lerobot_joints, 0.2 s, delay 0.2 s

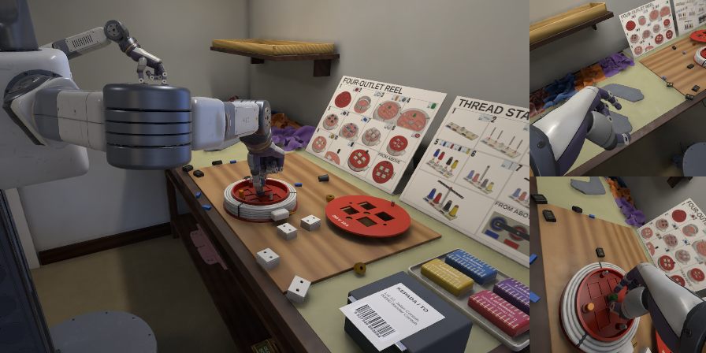R joints 114 75 -123 119 89 -42 3, 487 -277 863, 0 0 -100, 77 64 0, 8, tips 15 30 125, 15 64 126, 6 43 70, -10 41 61, -22 39 55. L joints 70 96 -49 116 114 -68 16, 422 360 1030, -10 -36 -93, -97 23 2, 27, tips 15 -14 124, 21 -77 125, 6 -34 76, -9 -32 67, -20 -34 61. Torso joints 586. Base. Camera 69 -959 1225, 49 78 -39, 85 -53 0
{"right_j1.pos": 114.5, "right_j2.pos": 75.2, "right_j3.pos": -123.0, "right_j4.pos": 118.9, "right_j5.pos": 88.8, "right_j6.pos": -42.0, "right_j7.pos": 3.5, "right_grip.pos": 9, "right_thumb_x.pos": 14.6, "right_thumb_y.pos": 30.1, "right_thumb_z.pos": 124.8, "right_index_x.pos": 15.3, "right_index_y.pos": 63.7, "right_index_z.pos": 125.8, "right_middle_x.pos": 6.3, "right_middle_y.pos": 43.0, "right_middle_z.pos": 69.9, "right_ring_x.pos": -10.0, "right_ring_y.pos": 41.0, "right_ring_z.pos": 61.0, "right_little_x.pos": -21.6, "right_little_y.pos": 39.4, "right_little_z.pos": 55.3, "left_j1.pos": 69.7, "left_j2.pos": 96.0, "left_j3.pos": -49.0, "left_j4.pos": 115.9, "left_j5.pos": 113.9, "left_j6.pos": -68.2, "left_j7.pos": 16.2, "left_grip.pos": 28, "left_thumb_x.pos": 15.1, "left_thumb_y.pos": -13.6, "left_thumb_z.pos": 124.4, "left_index_x.pos": 21.4, "left_index_y.pos": -77.0, "left_index_z.pos": 124.8, "left_middle_x.pos": 5.6, "left_middle_y.pos": -34.2, "left_middle_z.pos": 76.3, "left_ring_x.pos": -9.4, "left_ring_y.pos": -32.5, "left_ring_z.pos": 66.7, "left_little_x.pos": -20.1, "left_little_y.pos": -34.1, "left_little_z.pos": 61.1, "t1.pos": 586.1, "forward.pos": 0.0, "left.pos": 0.0, "turn_left.pos": 0.0}

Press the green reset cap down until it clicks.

{"right_j1.pos": 116.8, "right_j2.pos": 75.7, "right_j3.pos": -120.5, "right_j4.pos": 119.1, "right_j5.pos": 91.9, "right_j6.pos": -46.1, "right_j7.pos": 2.7, "right_grip.pos": 8, "right_thumb_x.pos": 14.8, "right_thumb_y.pos": 30.5, "right_thumb_z.pos": 124.8, "right_index_x.pos": 15.8, "right_index_y.pos": 63.7, "right_index_z.pos": 125.8, "right_middle_x.pos": 6.4, "right_middle_y.pos": 43.4, "right_middle_z.pos": 72.9, "right_ring_x.pos": -9.9, "right_ring_y.pos": 40.8, "right_ring_z.pos": 63.8, "right_little_x.pos": -21.2, "right_little_y.pos": 38.2, "right_little_z.pos": 58.9, "left_j1.pos": 69.7, "left_j2.pos": 96.0, "left_j3.pos": -49.0, "left_j4.pos": 115.9, "left_j5.pos": 113.9, "left_j6.pos": -68.2, "left_j7.pos": 16.2, "left_grip.pos": 28, "left_thumb_x.pos": 15.3, "left_thumb_y.pos": -13.6, "left_thumb_z.pos": 124.4, "left_index_x.pos": 21.4, "left_index_y.pos": -76.8, "left_index_z.pos": 124.8, "left_middle_x.pos": 5.6, "left_middle_y.pos": -33.9, "left_middle_z.pos": 76.5, "left_ring_x.pos": -8.9, "left_ring_y.pos": -32.3, "left_ring_z.pos": 67.2, "left_little_x.pos": -18.8, "left_little_y.pos": -33.8, "left_little_z.pos": 61.7, "t1.pos": 586.1, "forward.pos": 0.0, "left.pos": 0.0, "turn_left.pos": 0.0}
